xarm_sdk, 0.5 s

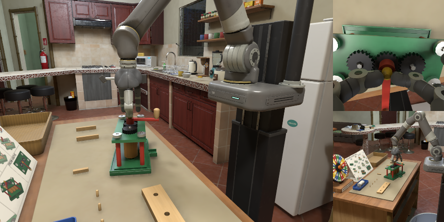R 512 -97 187, 0 -2 -100, -36 -93 2, 10, tips 0 -20 158, 30 95 176, 0 14 160, -30 95 176. Base. Camera 754 645 412, -46 -85 -26, -88 47 0
arm.set_servo_cartesian([512.0, -97.4, 187.1, 178.7, -0.4, -21.1])
arm.set_gripper_position(57)
arm.move_thumb(0.0, -19.7, 157.7)
arm.move_index(30.3, 94.7, 176.0)
arm.move_middle(0.0, 13.8, 159.9)
arm.move_ring(-30.3, 95.0, 176.0)
base.move(0.0, 0.0, 0.0)

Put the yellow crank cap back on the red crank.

arm.set_servo_cartesian([511.8, -97.5, 190.9, 178.5, -0.1, -21.1])
arm.set_gripper_position(0)
arm.move_thumb(0.0, -5.7, 150.9)
arm.move_index(30.3, 94.6, 176.0)
arm.move_middle(0.0, -8.3, 147.2)
arm.move_ring(-30.3, 94.7, 176.1)
base.move(-0.1, 0.0, 0.0)
